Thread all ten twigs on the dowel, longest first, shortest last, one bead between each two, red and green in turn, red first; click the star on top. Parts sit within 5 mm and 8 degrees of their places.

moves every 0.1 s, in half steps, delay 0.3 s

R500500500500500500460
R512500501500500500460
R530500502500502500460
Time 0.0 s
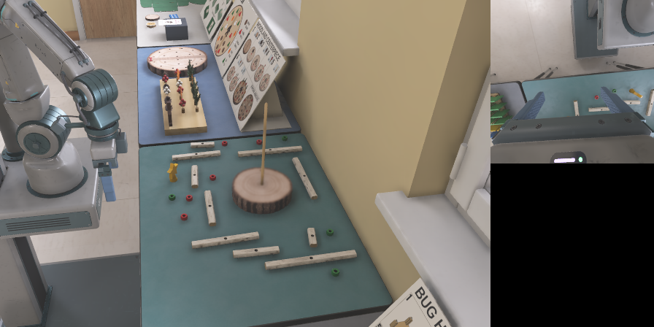C537 R427668458501600500483500599110e361573504

R544504503500508502470
R550506504498518504500
R551510506498526506500
R549510506499532508500
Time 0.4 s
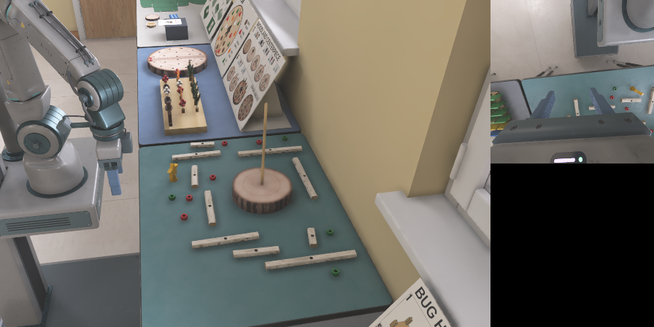C537 R431669458500600500484500599053e364573504

R547512506501536510500
R547514508501538510500
R545516509501538508500
R545516507503538508500
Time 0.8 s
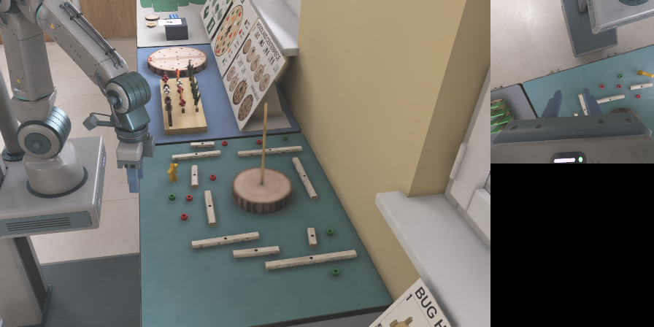C537 R441671459495600500505500600042e377573505

R544516505505536508500
R546518504503536508500
R544516505503536508500
R544516503505538508500
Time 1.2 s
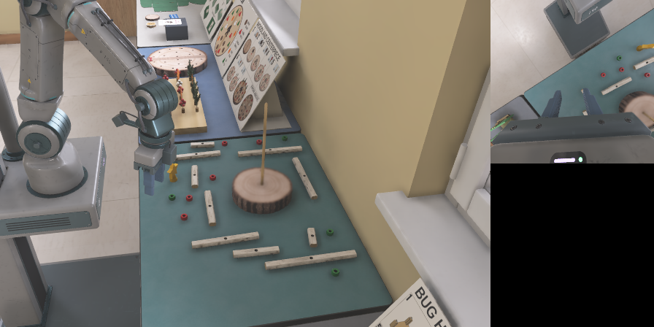C537 R451674461489599504532500595042e392576506

R544518501507538508500
R546518501507536508500
R546518503507536508500
R546518501506538506500
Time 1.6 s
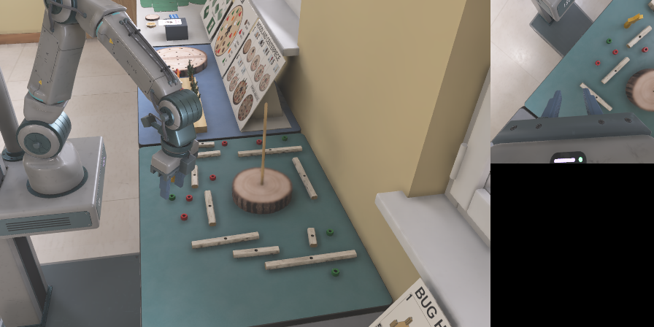C537 R461677462484598511556500583042e407580506

R546516499506538506500
R544516499506536506500
R546518499508536505500
R546516499508538503500
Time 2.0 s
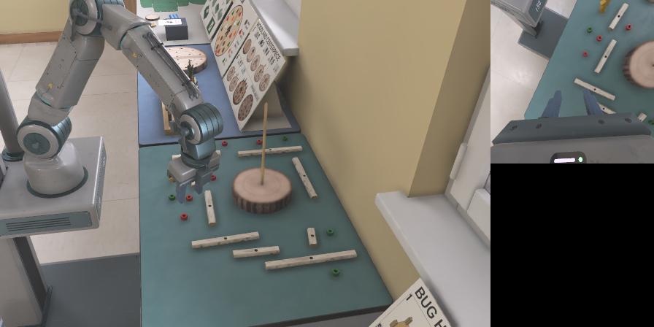C537 R470681462483597520577500564042e419587504

R548516496508538503500
R548516496508536501500
R548516494508536501500
R546516495510538501500
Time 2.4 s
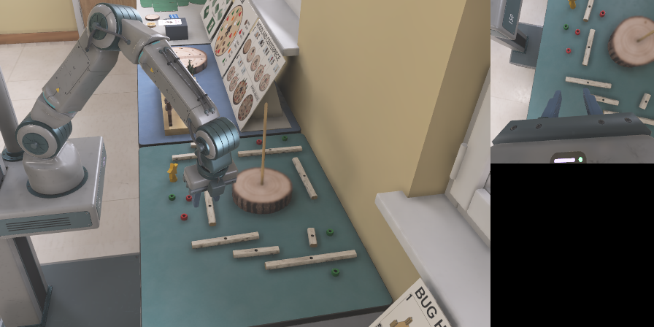C537 R480685462486595529591500541042e429594501

R546516495510538501500
R548516494510536499500
R548514494508536499500
R546514495508538499500e521526490
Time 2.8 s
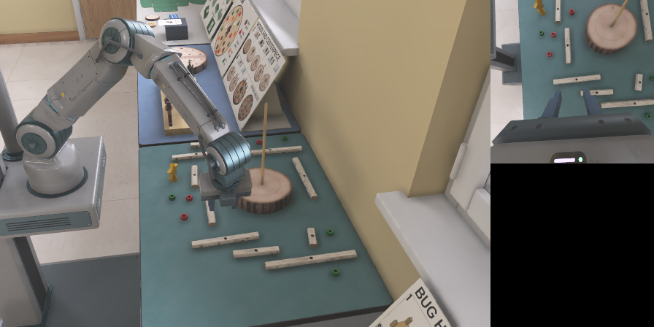C537 R490688461494592539599500515042e436601497

R548514494508538497500
R548516494510538497500
R546516495510538497500
R546516495510538497500
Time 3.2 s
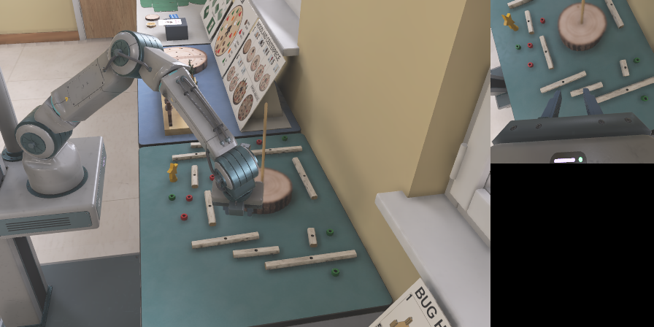C537 R500691459505589545599500488042e441607493

R548514494508536495500
R548516492508536495500
R546516493508538493500
R546516495508538493500
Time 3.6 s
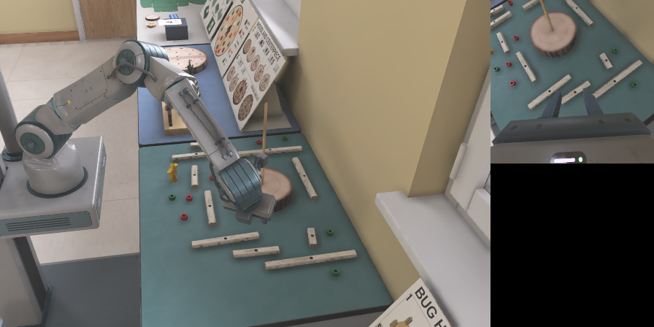C537 R510695458519586548592501461042e443611491

R544516495508538493500
R546518495506536494500
R546518495506536494500
R544518497505538492500
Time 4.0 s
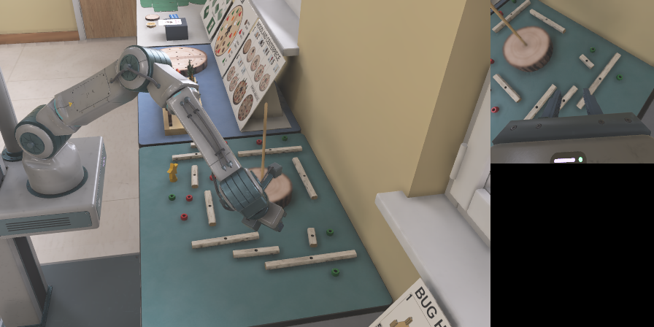C537 R520698457535582545578500438042e445613490

R542520495505538492500
R542520497503538492500e509508517
R542524497503536492500e512510521
R542524497503536490500
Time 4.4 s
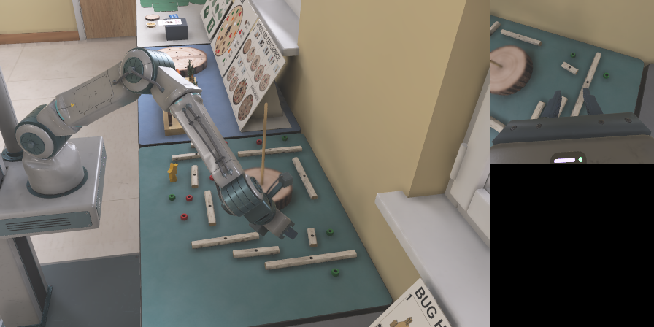C537 R529702456551578537559500419042e446615491

R540526497503536490500
R538530499501532492500
R534536499502524494500
R528542500500516496500
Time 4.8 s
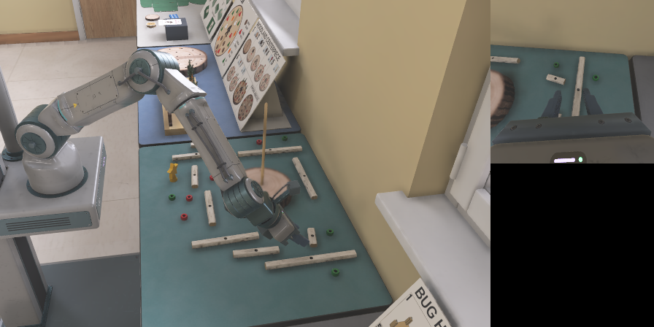C537 R538707455564573524535500406042e449617494

R518536499500508498500
R510520501
R502508500
hold
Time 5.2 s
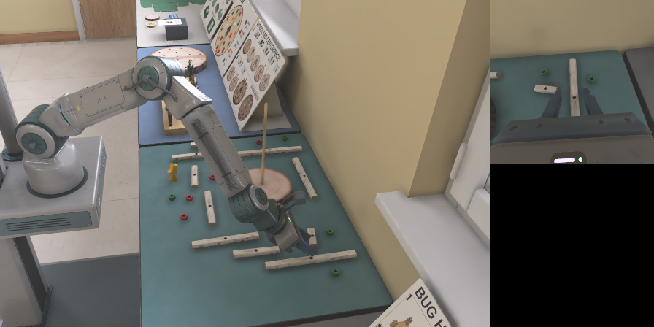C537 R545715455569571514520500402042e452621495

R500500500
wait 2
R500502500
R504514500500502500500
R508530497
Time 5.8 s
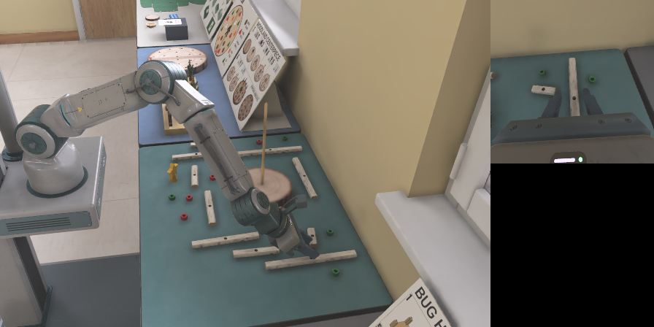C537 R546717455569571514520500402042e453623495

R508540497500502500500
R504542498500502500493
R502528500
R502514502
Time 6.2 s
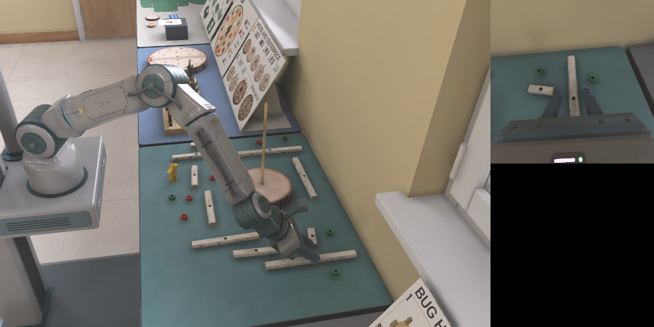C537 R547721454569571513519500402042e454626495

hold
R500500500
R500500500500500500478
hold
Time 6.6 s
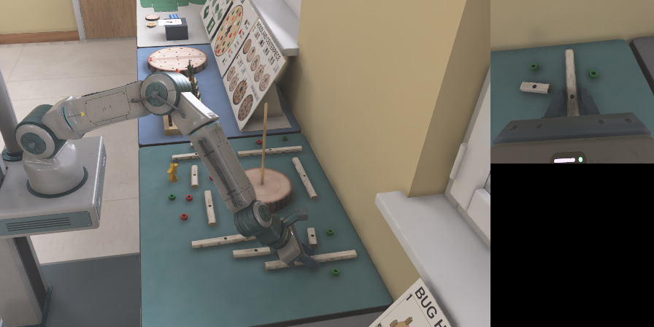C537 R547726454569571513518500402035e455630493

hold
hold
R500500500500500500493
R500500500500500500504
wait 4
R498482502e497490510
R497460508500496500500e491476515
R490432521500486500500e483458513
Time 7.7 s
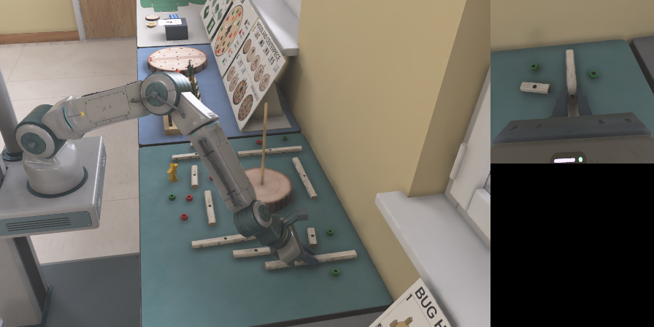C537 R547726454569571513518500402018e455630493

R482418529500476500500e475448510
R475408540500466500500
R472408548500462500500
R470406550500460502500
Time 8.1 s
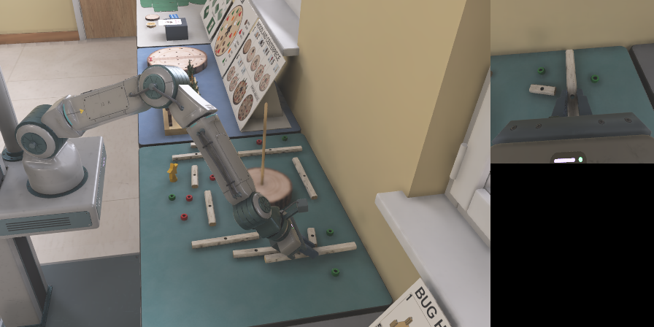C537 R546718456569571516522500402018e454625496

R470406552500460502500
R470406554500460500500
R470406554502460500500
R472406554502460500500e477472510
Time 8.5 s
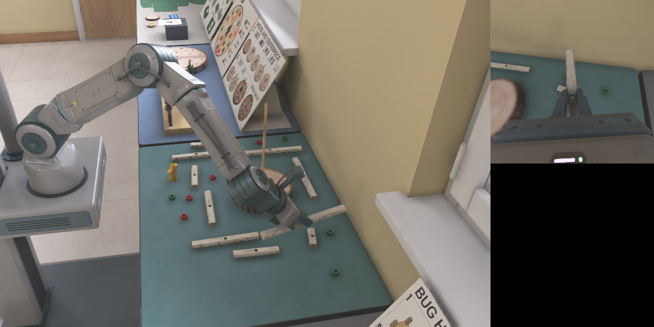C537 R541699466563571532546500411018e447613497

R472406554500460502500
R474408556500460502500
R474406556500460500500
R474410558500460500500
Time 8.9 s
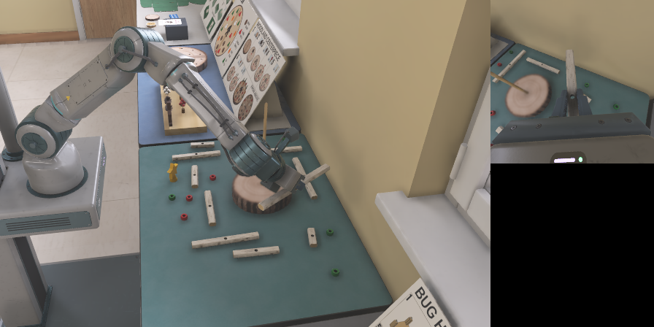C537 R535679477551570549569500428018e440605499

R477410564502460500500
R477416568502460500500
R477424570500462500500
R479438572500468500500
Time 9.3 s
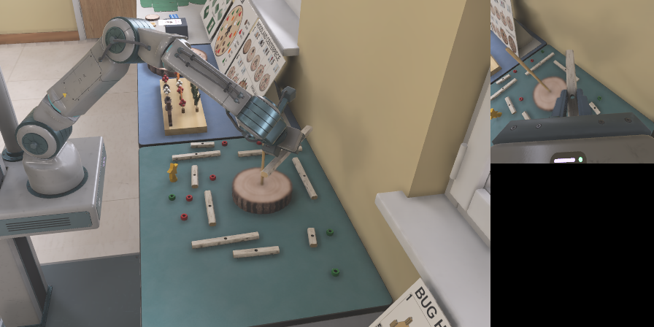C537 R529660489535571561587500450018e436600500

R483456565500478502500
R490480551502488502500
R495500535502494500500
R497508518
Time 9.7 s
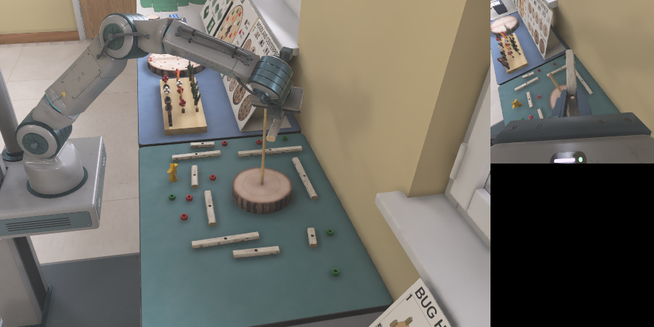C537 R524644504518571568597500475018e435599502

R498508506
R500504502
hold
hold
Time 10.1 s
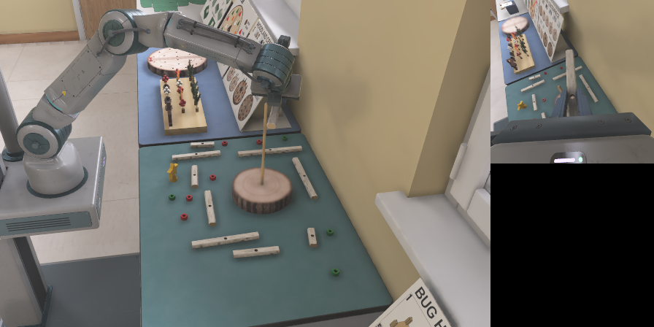C537 R523642512513571570598500481018e434598505

hold
R500500498
hold
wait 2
R491500513
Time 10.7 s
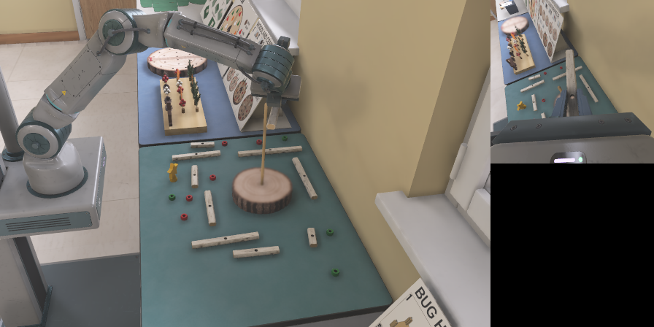C537 R523643512513571570598500481018e434598505

R482498525
R473498538e470474530
R471502542
R479512536
R488518521
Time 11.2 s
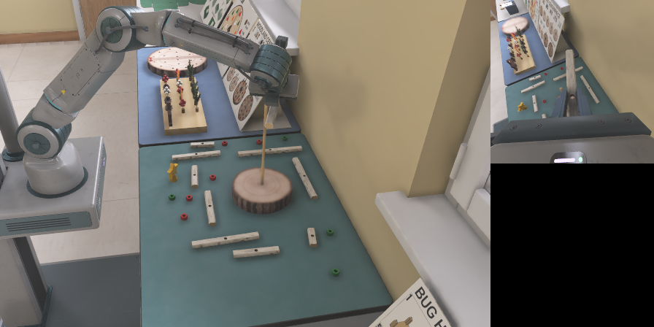C537 R521643514513571570598500481018e432596507

R495516508
R498508504
hold
hold
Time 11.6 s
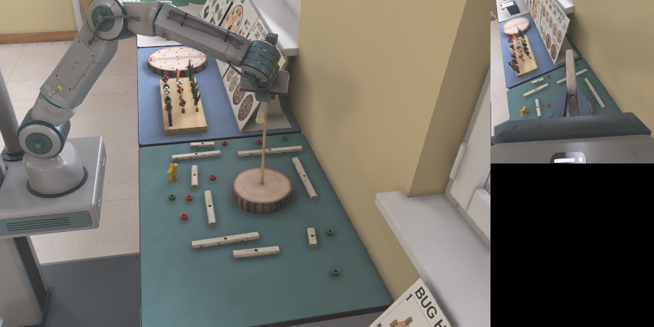C537 R516645521514571569598500481018e427592512

hold
R500500500
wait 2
R500508500
R500516502
R500522502
R500526500
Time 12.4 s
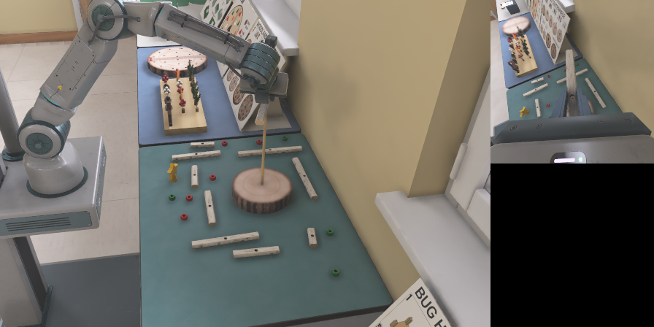C537 R516646522513571569598500481018e427592512

R500544500
R500564500
R500586500
R500602500
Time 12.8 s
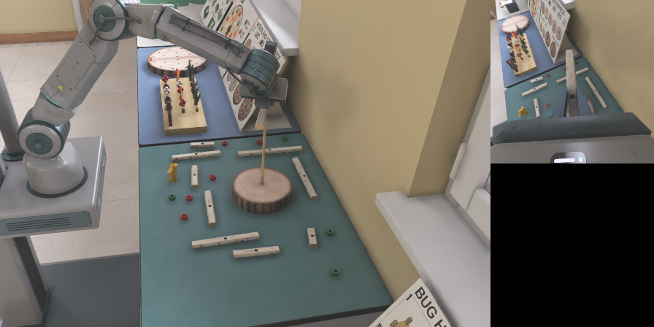C537 R516650522513571569598500481018e428592512

R500610500
R500612500e537534505
R500612500e540540505
R500612500e542544501
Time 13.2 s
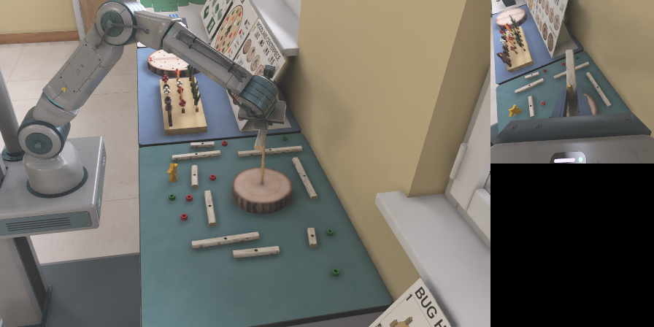C537 R516668522513571570598500481018e432596512

R500612500
R500608500
R500596500
R500578500
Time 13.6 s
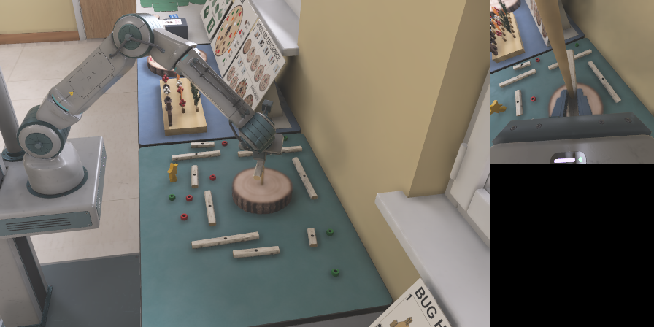C537 R516692522513571569598500481018e440604513

R500554500
R500530500500500500514
R500512500
hold
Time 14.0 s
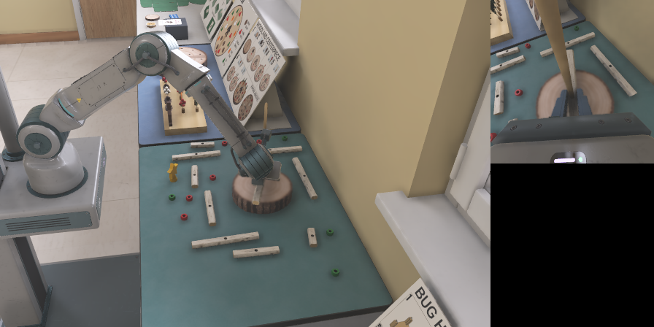C537 R516712522513571569598500481018e448613511

hold
hold
hold
R493488486500500500510
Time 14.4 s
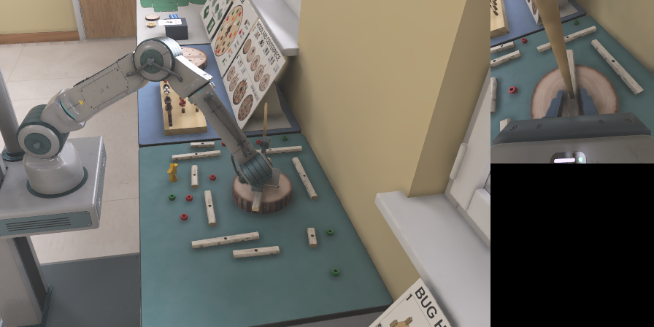C537 R516716522513571569598500481032e450616510

R484476473
R468464468500502500500
R452458478e466454503
R442462500498502500500
R440474529496502500500
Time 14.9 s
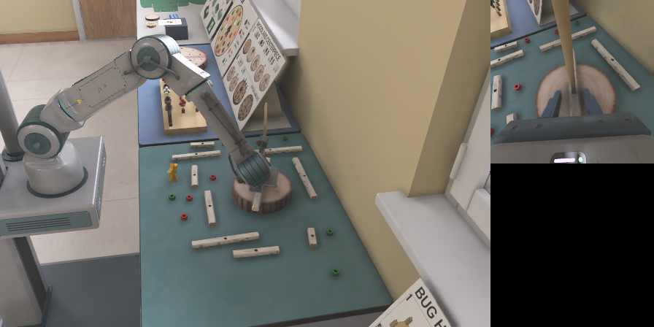C537 R514713518514571569598500480042e448614509

R446488560496504500500
R458500583496504502500
R476510600494504502500
R490516607
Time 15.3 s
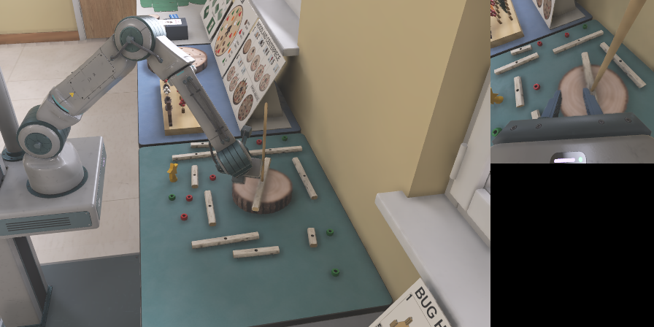C537 R502706520515572568598500478042e440603512

R504516610498504500500
R516516609500504500500
R524514608502504500500e504516552
R532512606504504498500
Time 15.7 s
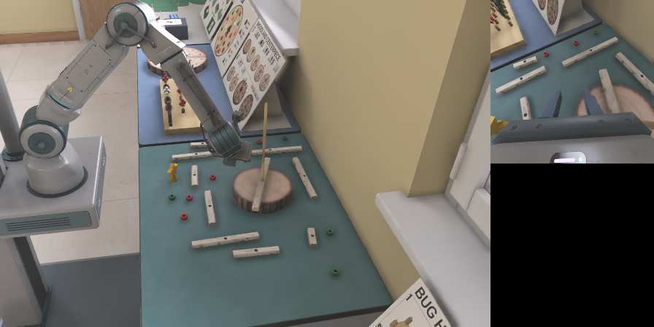C537 R498708542516574565597500476042e434598521

R538512603504506498500
R546510601506506498500
R550512599506504498500
R551516588504504498500
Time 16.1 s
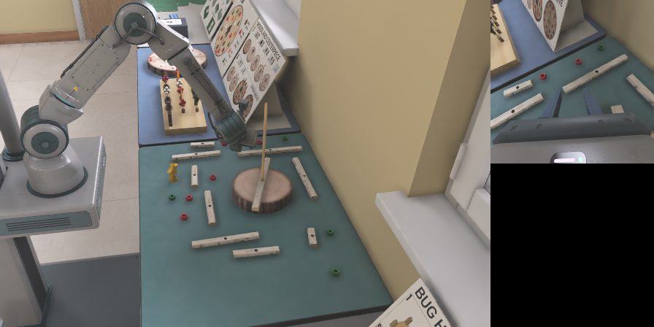C537 R503712565519573566596500473042e435601531

R541522567
R530526546
R518522523500502500500
R507512508
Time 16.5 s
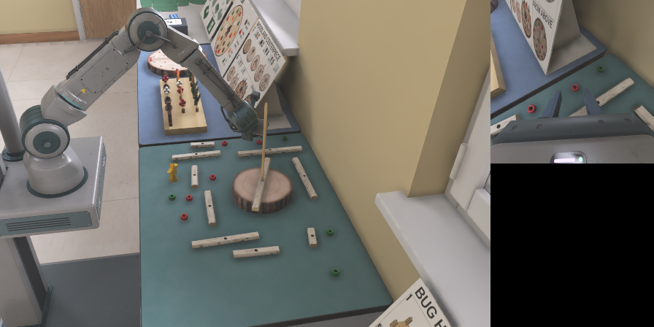C537 R513715584521571567595500470042e439609539

R500504500
hold
hold
hold
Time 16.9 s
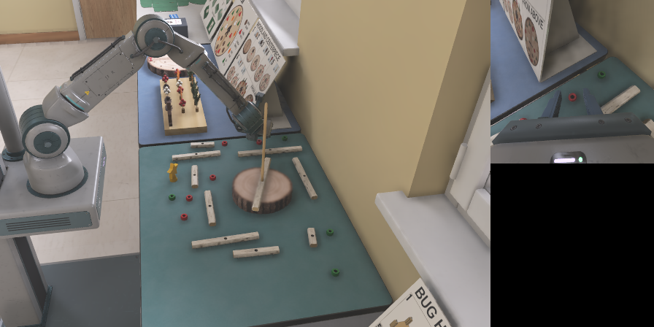C537 R516719589522571567595500469042e442614542

hold
R500512504
R503524510
R503534510
R503534508500500500492e513524511
R500524504e509518509
R500512502
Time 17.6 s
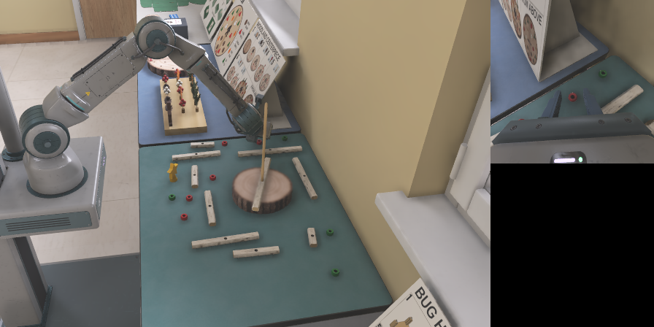C537 R516721590522571567595500469042e443616543

hold
R500500500
R500500500500500500479
hold
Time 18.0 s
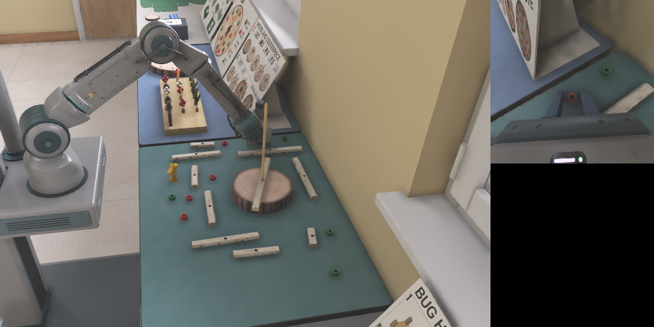C537 R516726591522571567595500469034e445619544

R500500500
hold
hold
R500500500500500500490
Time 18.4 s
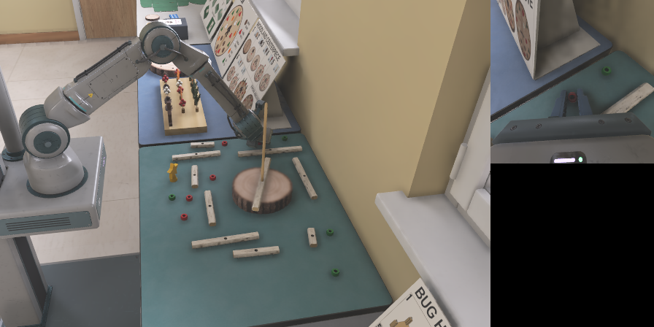C537 R516726591522571567595500469019e445620544

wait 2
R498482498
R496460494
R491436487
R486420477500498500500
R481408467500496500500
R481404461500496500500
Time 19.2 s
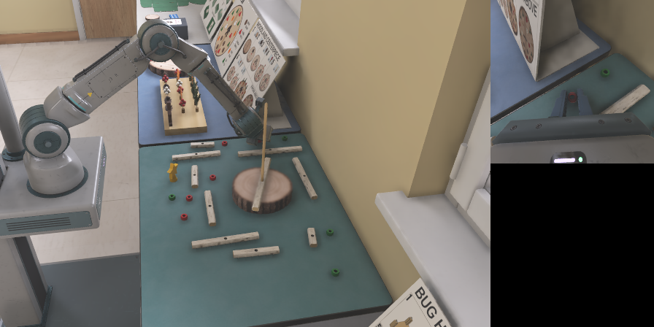C537 R516723590522571567595500469019e443617544

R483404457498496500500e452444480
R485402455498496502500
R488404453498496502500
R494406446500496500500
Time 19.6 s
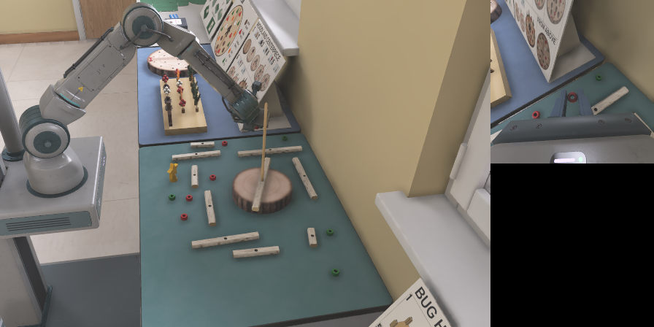C537 R513704584521571567595500470020e435604539

R500408444500494500500
R503410440
R507416435500496502500
R507420429
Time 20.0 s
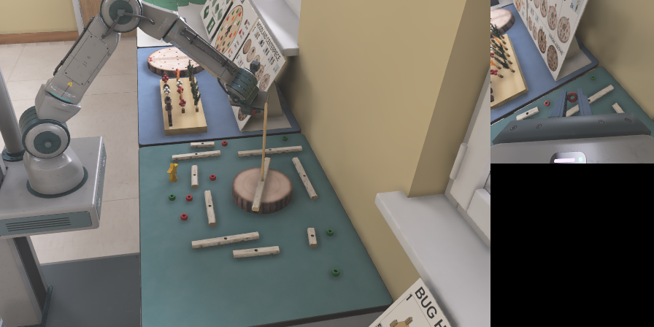C537 R510684574519571567596500473019e425594533

R510424425500496500500
R512426421502496500500
R512434417502496500500
R511440413502496500500
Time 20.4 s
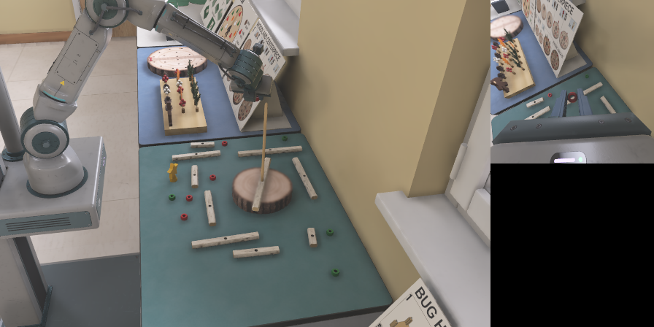C537 R511666560517572568597500476019e421589526

R511446409500496500500
R511454407500496500500e522512472
R508468415
R507482431
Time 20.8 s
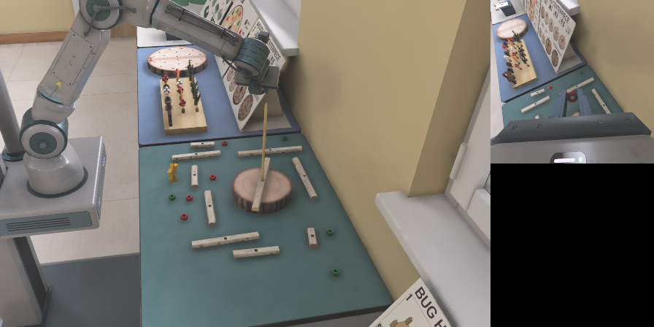C537 R514651543515571569598500479019e421588519

R504500454
R504512476
R501514492
R500510498
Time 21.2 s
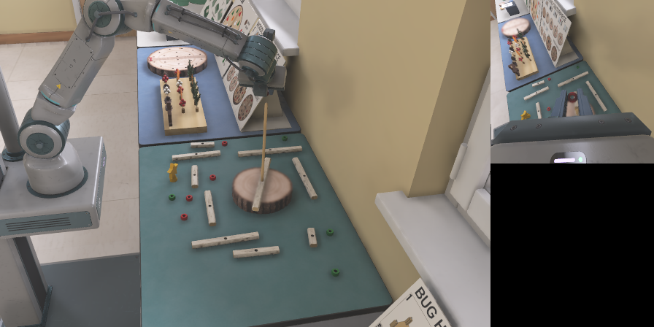C537 R516644525514571569598500480019e425590513

hold
hold
R500500502
hold
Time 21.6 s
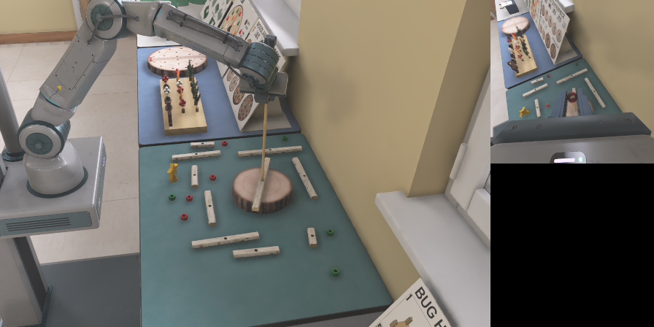C537 R516646522514571569598500480019e426591512

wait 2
R500506500
R500514500
R500520502
R500526500
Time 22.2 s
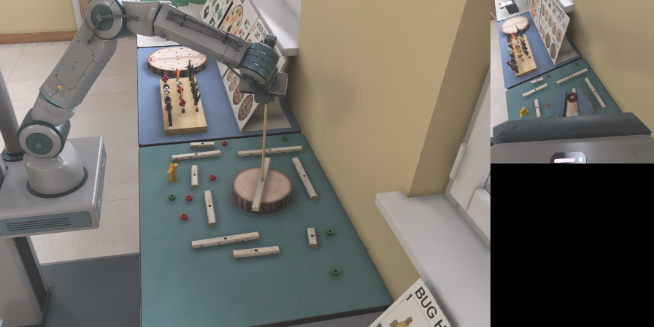C537 R516646522514571569598500480019e426591512

R500540500
R500558500
R500580500
R500596500
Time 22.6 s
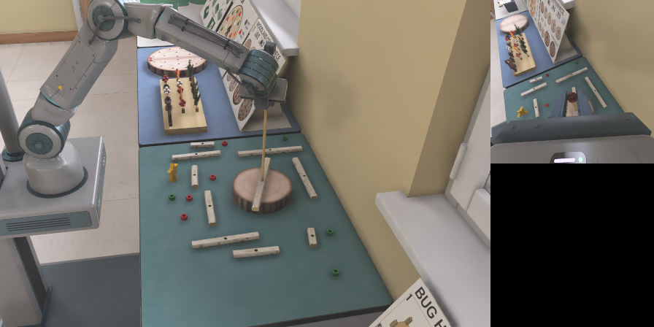C537 R516651522514571569598500480019e427592512

R500606500
R500608500
R500608500e540538503
R500608500500500500500e544544503
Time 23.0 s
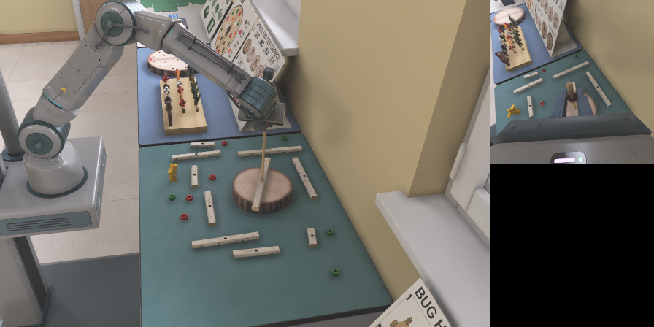C537 R516669522514571569598500480019e431595512

R500608500e544546499
R500604500500500500500e542546495
R500592500e536544495
R500574500e530538496
